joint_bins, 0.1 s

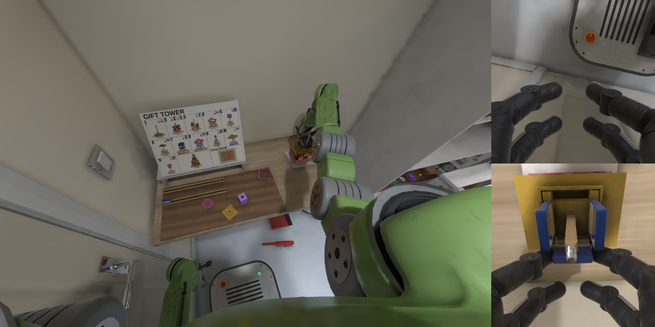R joints 28 54 21 22 149 109 28, 661 -480 1009, 14 1 -99, 0 100 1, 30, tips 18 -23 147, 18 23 147, -18 14 144, -18 -15 145. L joints -4 -32 -6 110 24 -85 40, 195 190 691, 0 0 -100, -98 -20 0, 21, tips 18 18 146, 18 -18 147, -18 -18 147, -18 18 147. Torso joints 783. Base. Head -14 53. Camera 104 -19 1622, 58 -14 -80, -24 -97 0

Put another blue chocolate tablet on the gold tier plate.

128 128 128 128 128 128 128 30 128 127 128 128 129 129 128 130 128 128 127 129 128 128 128 128 128 128 128 42 128 128 128 128 128 128 128 128 128 128 128 128 128 128 128 128 128 128
